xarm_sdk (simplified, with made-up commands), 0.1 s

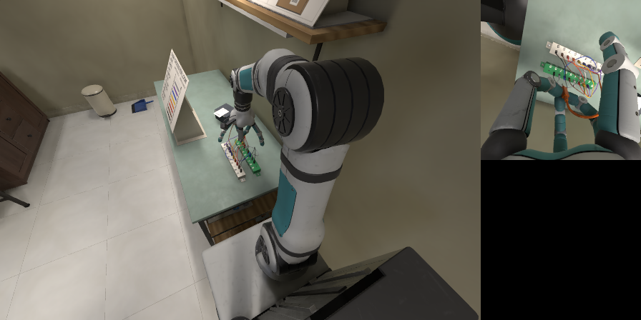R 508 -87 252, 0 1 -100, 85 -53 0, 3, tips 0 -9 132, 90 -29 145, 6 11 133, -5 4 128, -89 -29 145. Base. Head -25 51. Camera 10 154 780, 57 -27 -78, -42 -91 0
arm.set_servo_cartesian([508.2, -87.4, 252.4, -179.8, -0.3, 58.1])
arm.set_gripper_position(15)
arm.move_thumb(0.0, -9.3, 131.8)
arm.move_index(90.5, -29.4, 144.6)
arm.move_middle(6.3, 11.3, 133.1)
arm.move_ring(-4.6, 3.8, 128.3)
arm.move_little(-88.8, -29.2, 144.8)
base.move(0.0, 0.0, 0.0)
head.move(-25.1, 51.2)

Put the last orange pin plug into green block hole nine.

arm.set_servo_cartesian([503.3, -101.8, 250.6, -179.9, 0.3, 36.6])
arm.set_gripper_position(0)
arm.move_thumb(0.0, -1.4, 125.7)
arm.move_index(88.7, -29.4, 145.6)
arm.move_middle(1.4, 1.3, 125.8)
arm.move_ring(-1.7, 2.9, 126.8)
arm.move_little(-88.9, -29.3, 144.7)
